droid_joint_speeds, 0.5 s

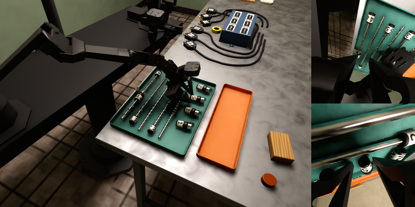R joints 51 55 52 -26 38 53, 539 27 24, 59 29 -76, -28 95 14, 38. L joints 50 22 76 14 64 -32, 367 38 162, 3 -38 -93, 98 20 -5, 22. Camera 754 -538 587, -39 58 -72, 82 57 2

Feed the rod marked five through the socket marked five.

[-0.02, 0.10, -0.17, 0.03, 0.02, -0.05, 0.81, 0.00, 0.00, 0.00, 0.00, 0.00, 0.00, 0.66]
